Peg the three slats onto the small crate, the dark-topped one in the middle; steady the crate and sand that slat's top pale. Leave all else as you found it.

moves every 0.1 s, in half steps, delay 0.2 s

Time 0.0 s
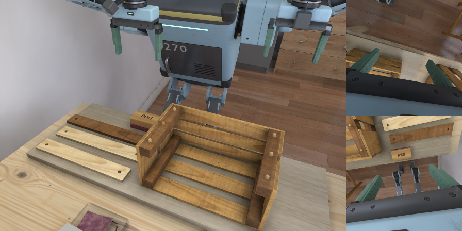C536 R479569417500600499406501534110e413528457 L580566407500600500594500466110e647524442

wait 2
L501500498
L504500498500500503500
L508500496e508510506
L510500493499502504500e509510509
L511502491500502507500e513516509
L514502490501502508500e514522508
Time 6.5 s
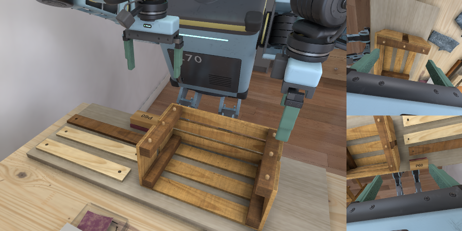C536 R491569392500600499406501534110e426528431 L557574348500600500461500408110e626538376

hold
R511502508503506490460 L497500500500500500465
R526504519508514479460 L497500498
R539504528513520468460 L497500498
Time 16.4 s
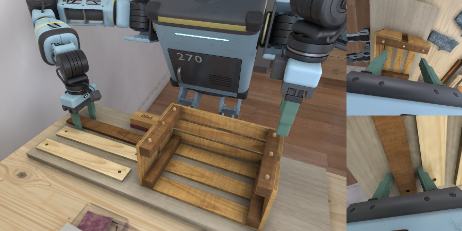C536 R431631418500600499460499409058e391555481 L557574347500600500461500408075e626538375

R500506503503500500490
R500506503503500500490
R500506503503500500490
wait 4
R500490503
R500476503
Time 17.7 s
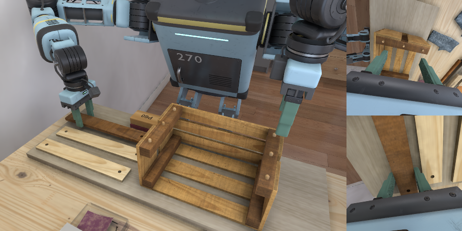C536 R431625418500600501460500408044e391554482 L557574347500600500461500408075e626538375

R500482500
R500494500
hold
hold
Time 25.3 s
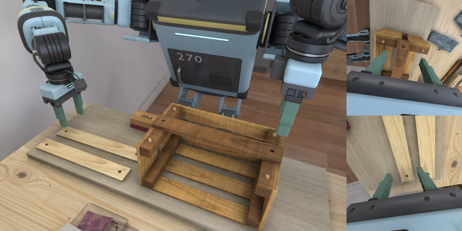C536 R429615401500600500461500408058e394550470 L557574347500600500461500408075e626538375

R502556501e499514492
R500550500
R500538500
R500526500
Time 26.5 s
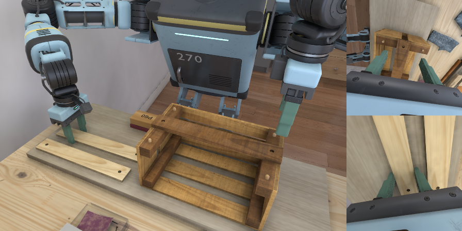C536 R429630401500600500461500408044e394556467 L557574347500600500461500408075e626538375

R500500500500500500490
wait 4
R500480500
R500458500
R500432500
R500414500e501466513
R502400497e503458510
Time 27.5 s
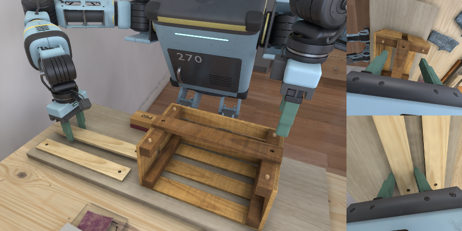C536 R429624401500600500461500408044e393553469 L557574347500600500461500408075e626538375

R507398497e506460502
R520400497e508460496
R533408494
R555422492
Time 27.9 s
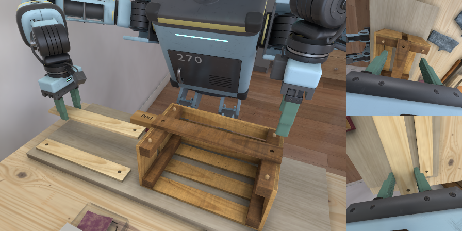C536 R430602401500600500461500408044e395544470 L557574347500600500461500408075e626538375

R574436489
R588456487e530464448
R595476487e535464444
R600490488e540468440
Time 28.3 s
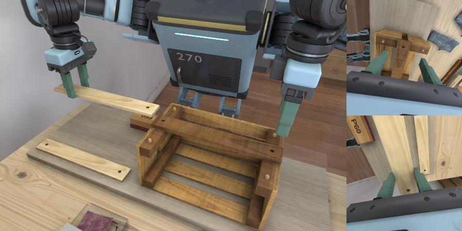C536 R443586400500600500461500408044e400536461 L557574347500600500461500408075e626538375

R601500489e544474438
R603502487
R601502486500502500500
R601502486
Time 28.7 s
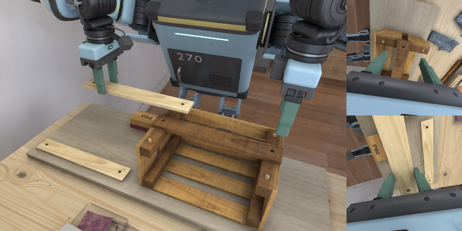C536 R466585397500600500461500408044e410530447 L557574347500600500461500408075e625538375

R599504485e564480442
R595506484
R587508481498500499500
R580512478
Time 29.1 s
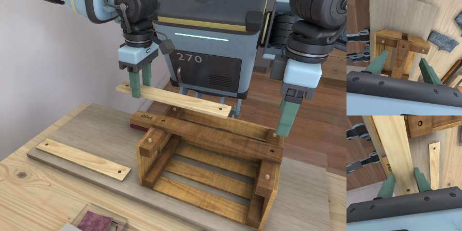C536 R488585394499600501460500408044e425526433 L557574347500600500461500408075e625538375

R572514478e561500460
R565514478e556500466
R558514478e554504470
R547514479
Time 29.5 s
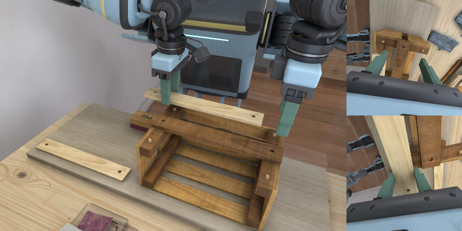C536 R505588390500600500460500408044e438526424 L557574347500600500461500408075e625538375

R533512484
R517506493
hold
hold
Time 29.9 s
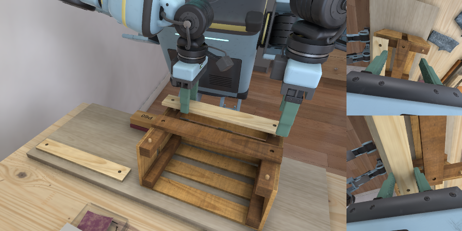C536 R515591386500600500460500408044e446528420 L557574347500600500461500408075e625538375

hold
R500508500
R500516500500502500500
R500518500
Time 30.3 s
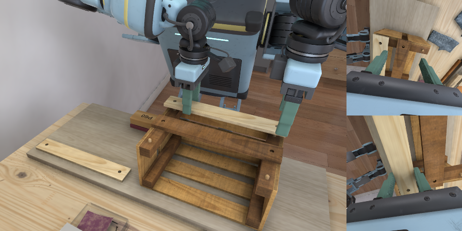C536 R515591386500600500460500408044e445528420 L557574347500600500461500408075e625538375

R500514500
R500514500
R500512500
R499508502
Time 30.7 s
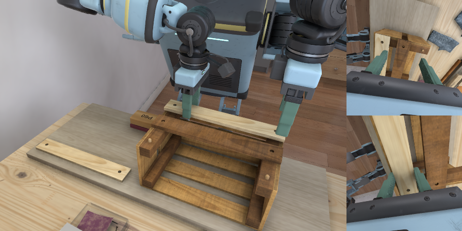C536 R515595386500600500459500409044e445530419 L557574347500600500461500408075e625538375

hold
hold
R499504502500500500514
hold
hold
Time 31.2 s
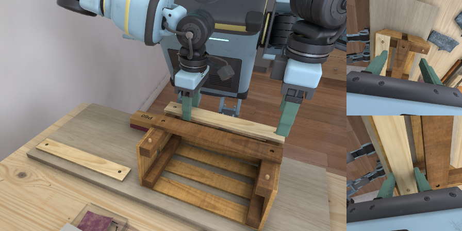C536 R515596386500600500459500409045e445530419 L557574347500600500461500408075e626538375

hold
R501488498
R500470497
R486456500e492476514
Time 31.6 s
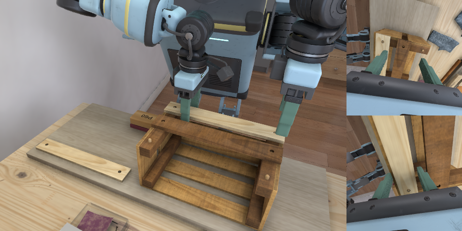C536 R515596386500600500459500409058e445530419 L557574347500600500461500408075e625538375

R460450501e473472525
R436460501
R411482500
R401500500
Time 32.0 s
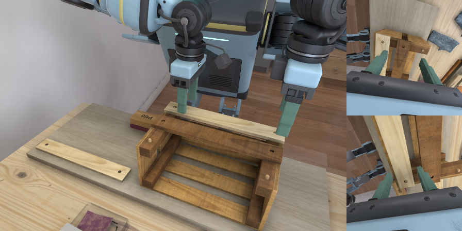C536 R509586386500600500459500409058e439526424 L557574347500600500461500408075e626538375

R398508501e430512543
R398514501e433514545
R398518501e437518546
R400524499
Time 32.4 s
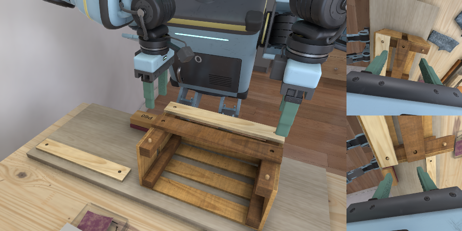C536 R487586386500600500459500409058e423529433 L557574347500600500461500408075e626538375

R401530500
R404534500
R404538500e457528543
R406540501e462524542
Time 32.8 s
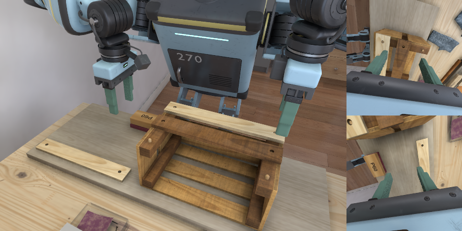C536 R465592386500600500460500409058e410536443 L557574347500600500461500408075e626538375

R407540500e465526542
R407542500e470532535
R407542500e474530533
R408540501e478526531
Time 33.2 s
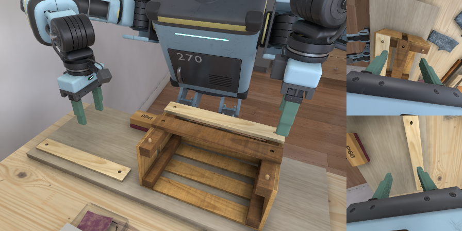C536 R444601385500600500459500409058e402542452 L557574347500600500461500408075e626538375

R416538501e482522529
R430530501
R451520499
R474510499
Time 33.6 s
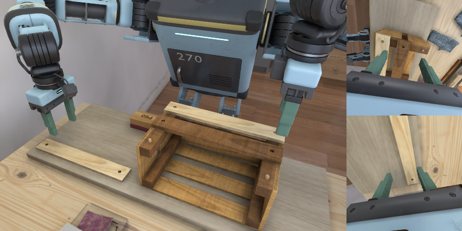C536 R425610385500600500459500409058e398547458 L557575347500600500461500408075e626539375

R488506499
hold
hold
hold
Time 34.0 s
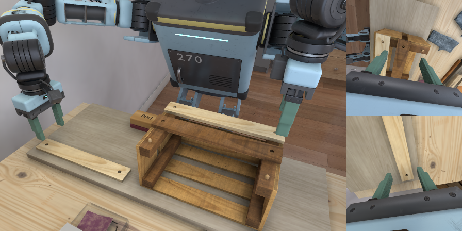C536 R419612385500600500459500409058e398548459 L557574347500600500461500408075e625538375

R502514501
R502530501
R502548501
R502558501500498500500
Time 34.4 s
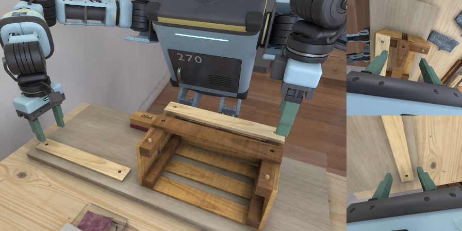C536 R420615385500600500459500409058e397549459 L557574347500600500461500408075e625538375

R500558503e501516491
R499550502
R500536500
R502526501
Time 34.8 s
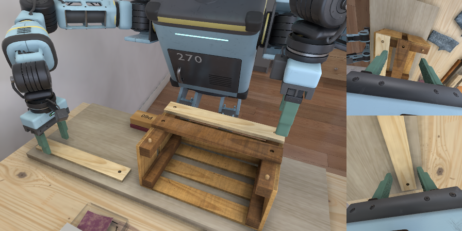C536 R420627386500600500460500408058e397553457 L557574347500600500461500408075e626538375

R501510498
hold
R500500500
R500500500500500500460
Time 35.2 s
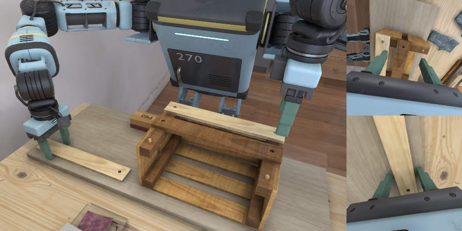C536 R420630386500600500460500408058e398555457 L557574347500600500461500408075e626538375

R500500500500500500460
R500500500500500500460
R500500500500500500490
R500500500500500500490
R500500500500500500490
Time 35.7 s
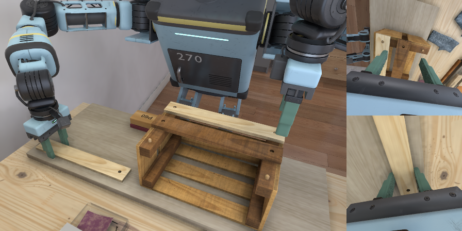C536 R420630386500600500460500408044e398555457 L557574347500600500461500408075e626538375

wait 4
R500480500
R500458500
R500432500
R501414498
R502402497e504460505
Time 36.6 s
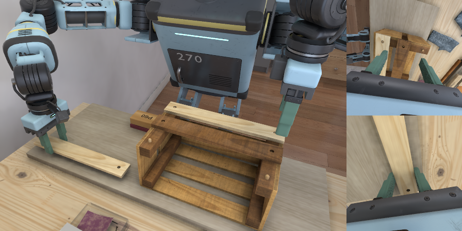C536 R420622386500600500460500408044e397552458 L557574347500600500461500408075e626538375

R507400497e507454505
R517402493e512456494
R531408488e516462484
R550420479e524462470
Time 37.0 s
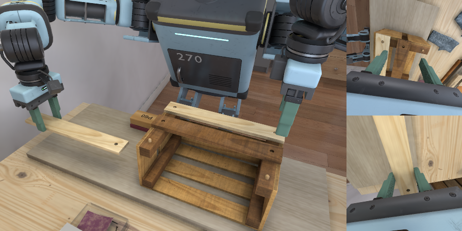C536 R422600385500600500460500408044e399543459 L557574347500600500461500408075e625538375

R567436472e531464461
R582456468e536474450
R589474465e540478448
R593490463e545482444
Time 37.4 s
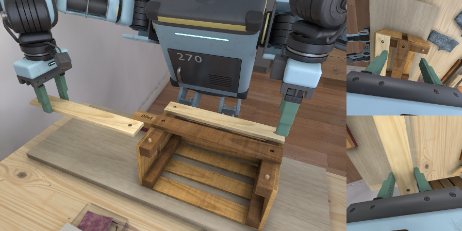C536 R436586380500600500460500408044e405536450 L557574347500600500461500408075e625538375

R593498463e549488442
R596502463e554490442
R596502463
R594504462
